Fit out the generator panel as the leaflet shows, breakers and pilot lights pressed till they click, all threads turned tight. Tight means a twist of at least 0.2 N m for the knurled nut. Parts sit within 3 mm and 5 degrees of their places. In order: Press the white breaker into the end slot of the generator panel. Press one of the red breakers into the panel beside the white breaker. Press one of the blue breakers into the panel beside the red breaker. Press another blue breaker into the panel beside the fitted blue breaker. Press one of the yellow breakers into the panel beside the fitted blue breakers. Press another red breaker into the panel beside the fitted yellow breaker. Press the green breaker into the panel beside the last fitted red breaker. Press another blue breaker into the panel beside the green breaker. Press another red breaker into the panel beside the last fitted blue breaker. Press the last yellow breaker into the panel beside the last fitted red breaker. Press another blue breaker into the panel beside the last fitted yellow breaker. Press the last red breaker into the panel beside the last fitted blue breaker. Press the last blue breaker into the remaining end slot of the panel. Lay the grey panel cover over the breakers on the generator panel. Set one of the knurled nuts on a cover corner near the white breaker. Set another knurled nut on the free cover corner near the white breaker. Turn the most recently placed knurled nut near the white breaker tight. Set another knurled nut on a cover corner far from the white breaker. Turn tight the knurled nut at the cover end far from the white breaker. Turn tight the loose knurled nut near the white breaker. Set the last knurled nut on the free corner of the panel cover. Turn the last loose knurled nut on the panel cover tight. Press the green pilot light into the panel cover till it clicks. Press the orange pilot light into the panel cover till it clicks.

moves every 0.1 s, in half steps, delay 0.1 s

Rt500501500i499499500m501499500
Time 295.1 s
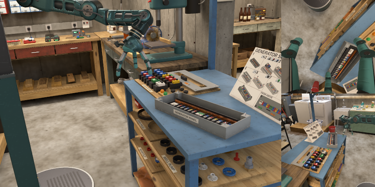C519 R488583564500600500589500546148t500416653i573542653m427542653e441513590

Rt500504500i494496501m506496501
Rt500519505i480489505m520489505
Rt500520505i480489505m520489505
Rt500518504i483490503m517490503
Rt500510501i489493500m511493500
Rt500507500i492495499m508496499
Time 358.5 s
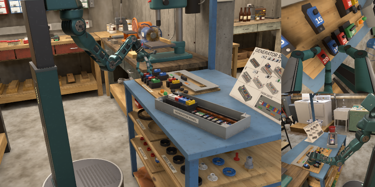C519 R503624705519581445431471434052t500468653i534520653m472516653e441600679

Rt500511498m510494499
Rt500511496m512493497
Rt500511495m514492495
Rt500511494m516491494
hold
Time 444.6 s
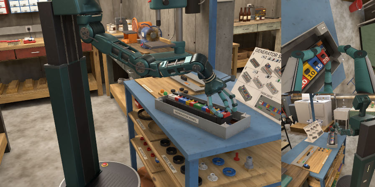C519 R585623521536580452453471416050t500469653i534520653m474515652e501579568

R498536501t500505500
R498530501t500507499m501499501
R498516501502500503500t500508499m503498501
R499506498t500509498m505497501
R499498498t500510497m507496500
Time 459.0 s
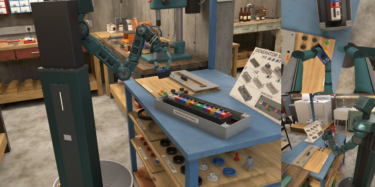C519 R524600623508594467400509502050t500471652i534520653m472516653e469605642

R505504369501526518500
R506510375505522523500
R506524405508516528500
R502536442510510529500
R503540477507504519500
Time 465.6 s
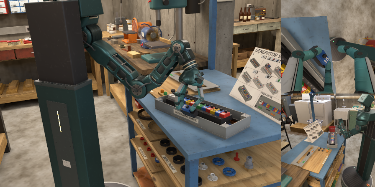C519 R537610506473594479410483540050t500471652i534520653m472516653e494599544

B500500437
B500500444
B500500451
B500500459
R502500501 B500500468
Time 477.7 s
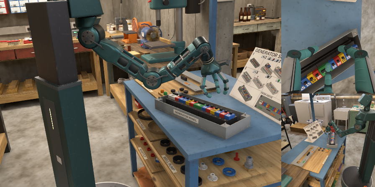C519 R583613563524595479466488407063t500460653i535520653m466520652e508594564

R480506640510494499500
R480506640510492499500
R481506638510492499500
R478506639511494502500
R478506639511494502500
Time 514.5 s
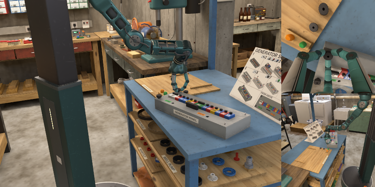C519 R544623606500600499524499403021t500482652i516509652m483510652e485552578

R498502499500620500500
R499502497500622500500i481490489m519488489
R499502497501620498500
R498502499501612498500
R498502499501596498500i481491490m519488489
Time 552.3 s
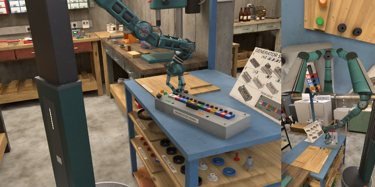C519 R544624606508600502598492484020t500483652i515509652m483510652e497542585

R499498497501616498500
R499498497501616498500
R499498497501612498500
R500498496501588498500t500520489i472484480m529483480
R500498496501560498500
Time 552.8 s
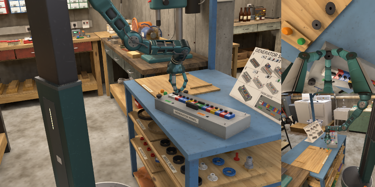C519 R543624607506600495546493411019t500485651i518510653m484509652e485551579

R503498495499544497500
R499500497500496500500t500517490i469483479m528485481
hold
Ri469484479m529485480
R499500497i469484479m529485481
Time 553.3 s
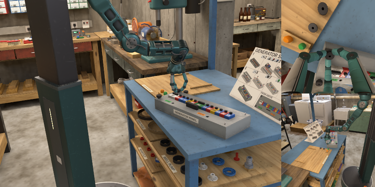C519 R543624607505600495541493409019t500486651i518510653m483510652e484552579

Rt500516491i469484479m529486481
Ri469484478m529486480
R501498494499514497500i468484478m530486480
R502498489499530497500i468484478m530487480
R502496489499538497500i468484478m530487480
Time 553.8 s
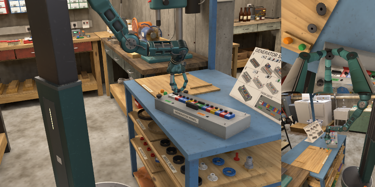C519 R543624607506600494532493405019t500486651i518510653m483510652e482553579

R502498489499540497500i468485478m530487481
R499498490499540497500i468485478m530487480
R500498493499538497500i467484477m530488481
R500498496498532499500t500520490i468485478m528489482
R500498496498528499500i469485478m528489482
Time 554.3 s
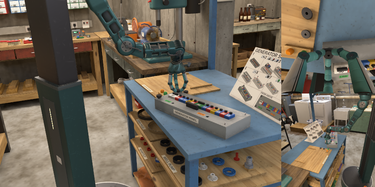C519 R544624606504600493501493400020t500483652i517510652m485509652e478555578

R500498496497520498500i469485478m528489482
Ri469485478m528489482
R500498496499504497500i469485478m528489482
Ri469485478m528489482
Ri469485478m528490482
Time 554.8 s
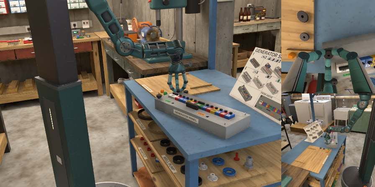C519 R544624606504600493494493400020t500483652i517510652m485509652e477556578

Rt500509495i479490488m517494491
Rt500490499i506503499m494503499
Rt500492497
R499498497t500492497i506504499m494504499
Rt500493500i509505500m492505500
Rt500496503i505503501m494503501
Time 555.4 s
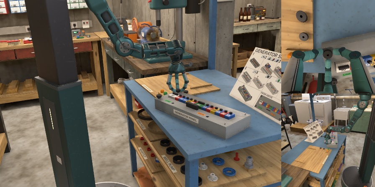C519 R543623605504600492493492401035t500473649i523513651m479512650e476556578

Rt500499503i502501501m497502502
hold
hold
hold
hold
hold
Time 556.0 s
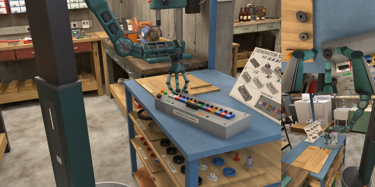C519 R544624606504600492493492401043t500471652i526515652m474515652e476556578

hold
hold
R502500501
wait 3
R500474500t500499500i501500500
R503450507500504500500t500505499i494497499m507496498
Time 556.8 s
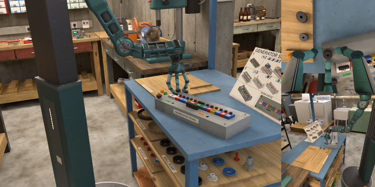C519 R544623606504600492493492401043t500471652i526515652m474515652e476556578

R523450540505530499500t500501500i499500500m502499500
R542470577511558497500t500504499i495497498m506497498
R555498597515578495500t500499501i501500501m498501501
R555524597516584493500
R546548582514572492500t500498501
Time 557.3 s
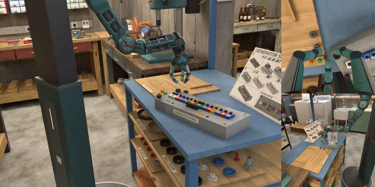C519 R553616621504600498452500412036t500473652i523513652m478513652e481553585

R532560562510552492500
R516556531504528493500
R504542509
R498526499
R499510497
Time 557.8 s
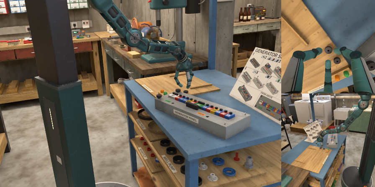C519 R558629632508600501427507432039t500472652i524514652m476514652e486548592

hold
hold
R499512502
R500522504502498501500
R500526504
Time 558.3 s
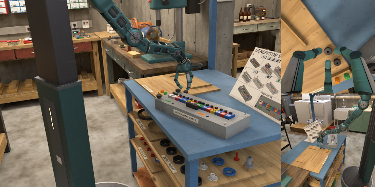C519 R558631632508600501427507432039t500472652i524514652m476514652e488546593

R500526500
R501520498
R501512498
R498506499
R498502499
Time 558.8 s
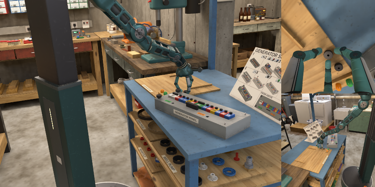C519 R559636632508600502427507432039t500472652i524514652m476514652e492543595

hold
hold
Rt500505500i496497500m504498500
hold
Rt500505500i495497500m504497500
Rt500505500i495497500m504497500
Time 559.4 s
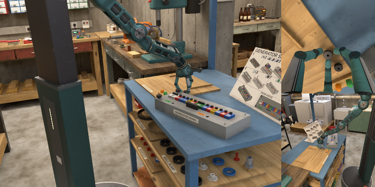C519 R558636632508600502427507432031t500477653i521512653m479512653e492543595

Rt500505500i495497500m504497500
Rt500505500i495497500m505497500
Rt500503498i496498498m504498498
Rt500509496i489493494m511494494
Rt500514493i482489489m518490489
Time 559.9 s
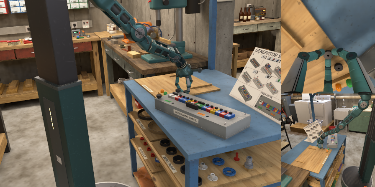C519 R558636632508600502427507432023t500481653i517510653m482510653e492543595

Rt500516492i480488488m520488488
hold
Rm519489489
hold
hold
R501480503
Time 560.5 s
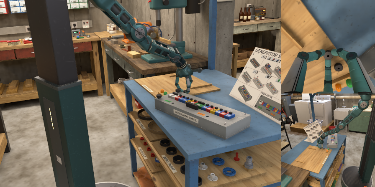C519 R558636632508600502427507432020t500482652i516509652m483510652e492543595

R501454503
R500426500
R497406498
R478402501500496500500
R433422510500488500500
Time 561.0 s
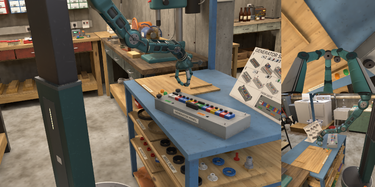C519 R558619632508600502427508432020t500482652i516509652m483510652e481551590

R390448519500480500500
R364474523499474502500
R356488525499470502500
R353496525499466502500
R355498526499462502500
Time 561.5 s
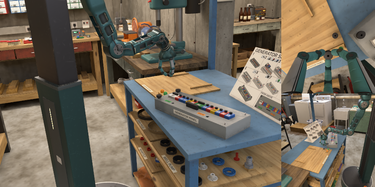C519 R528609637508600504443508418020t500482652i516509652m483510652e457561581

R356500525499460502500
R356498525501458503500
R355498526501456503500
R355498526502456501500
R355498526502454501500
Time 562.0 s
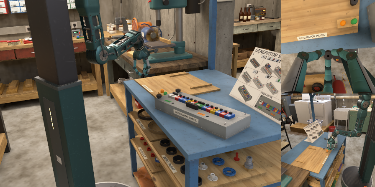C519 R490608644507600506475507403020t500482652i516509652m483510652e442564570

R353498525501452503500
R353498525501452503500
R353498525501452503500
R353496525501454503500
R355498526499454502500
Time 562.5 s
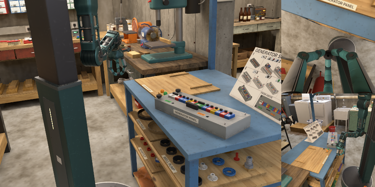C519 R453607650504600508516507402020t500482652i516509652m483510652e441564564

R355498526501454503500
R353498525501454503500
R352496527501456503500
R351496526500458504500
R351496526500460504500
